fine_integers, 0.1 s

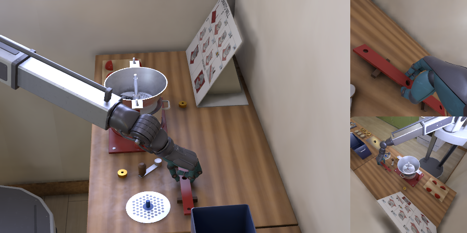R 751 -459 23, 0 0 -100, 99 -13 0, 25, tips 15 28 121, 24 68 123, 6 68 122, -8 30 75, -17 31 66. Base. Camera 461 -1678 1142, 17 80 -58, 98 -21 0
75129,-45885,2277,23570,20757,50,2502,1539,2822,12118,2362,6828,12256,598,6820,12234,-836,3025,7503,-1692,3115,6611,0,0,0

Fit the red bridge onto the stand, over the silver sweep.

75151,-45934,2392,23571,20753,50,1038,1718,4553,11476,2270,5947,12087,552,5892,11916,-836,2922,7099,-1595,3013,6207,1,27,0
